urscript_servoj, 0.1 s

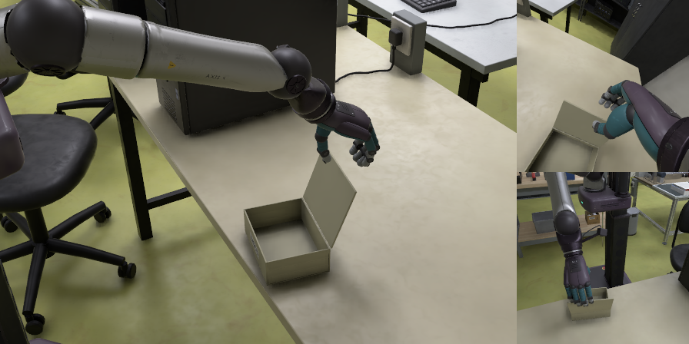R joints -45 73 49 58 -47 29 11, 278 683 203, -18 3 -98, 20 98 0, 36, tips 15 21 124, 21 72 125, 4 72 125, -12 74 122, -27 75 109. Torso joints 764. Camera 1124 135 876, -74 34 -58, 44 90 -4
servoj([-0.7834, 1.2774, 0.8498, 1.0158, -0.8195, 0.5113, 0.1841])
rq_move(159)
set_thumb([0.015, 0.021, 0.124])
set_index([0.021, 0.072, 0.125])
set_middle([0.004, 0.072, 0.125])
set_ring([-0.012, 0.074, 0.122])
set_little([-0.027, 0.075, 0.109])
set_torso([0.764])

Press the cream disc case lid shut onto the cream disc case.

servoj([-0.7829, 1.2717, 0.8472, 1.0237, -0.8199, 0.5084, 0.1900])
set_index([0.021, 0.073, 0.125])
set_middle([0.004, 0.073, 0.125])
